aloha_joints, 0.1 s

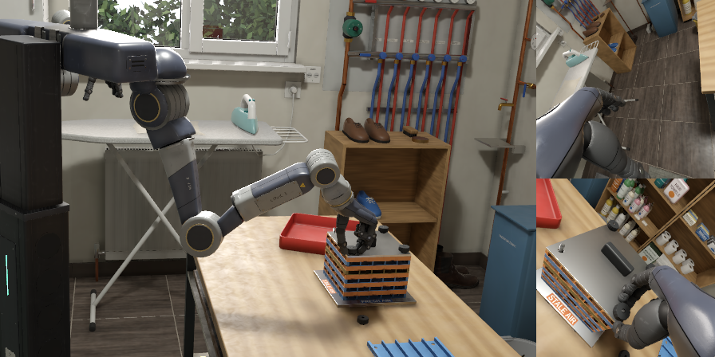R joints 71 27 -20 94 27 -86 -24, 401 -530 139, 0 0 -100, 95 -32 0, 27, tips 13 26 124, 23 69 125, 6 68 125, -10 43 56, -22 42 51. L joints -95 -66 144 125 79 -113 19, 336 358 363, 0 0 -100, -100 0 0, 96, tips 15 12 123, 21 -106 124, 4 -106 125, -13 -107 122, -28 -104 102. Torso joints 657. Base. Camera -905 -1399 746, 72 63 -28, 67 -74 6
[-1.651, -1.160, 2.509, 2.174, 1.382, -1.970, 0.325, 1.00, 0.015, 0.012, 0.123, 0.021, -0.106, 0.124, 0.004, -0.106, 0.125, -0.013, -0.107, 0.122, -0.028, -0.104, 0.102, 1.236, 0.478, -0.358, 1.641, 0.480, -1.503, -0.425, 0.28, 0.013, 0.026, 0.124, 0.023, 0.069, 0.125, 0.006, 0.068, 0.125, -0.010, 0.043, 0.056, -0.022, 0.042, 0.051, 0.657, 0.000, 0.000, 0.000]

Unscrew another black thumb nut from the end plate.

[-1.650, -1.157, 2.507, 2.175, 1.380, -1.968, 0.323, 1.00, 0.015, 0.012, 0.123, 0.021, -0.106, 0.124, 0.004, -0.106, 0.125, -0.013, -0.107, 0.122, -0.028, -0.104, 0.102, 1.153, 0.414, -0.387, 1.731, 0.159, -1.465, 0.031, 0.29, 0.013, 0.026, 0.124, 0.023, 0.068, 0.125, 0.006, 0.068, 0.125, -0.011, 0.042, 0.056, -0.021, 0.041, 0.051, 0.657, 0.000, 0.000, 0.000]
